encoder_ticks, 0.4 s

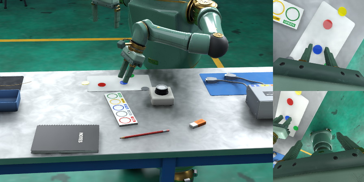R joints 139 19 -93 99 -97 114 -138, 462 -39 200, 0 0 -100, 0 -100 0, 110. L joints 100 45 -83 120 97 -94 78, 547 134 27, 36 -18 -91, -44 -90 1, 38. Torso joints 166. Camera 1820 1204 839, -70 -55 -46, -63 78 3
3628,2267,991,3176,947,3340,483,110,3191,2557,1107,3412,3155,978,2938,38,166

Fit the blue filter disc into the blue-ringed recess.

3628,2267,991,3176,947,3340,483,110,3174,2557,1102,3411,3131,990,2935,38,166
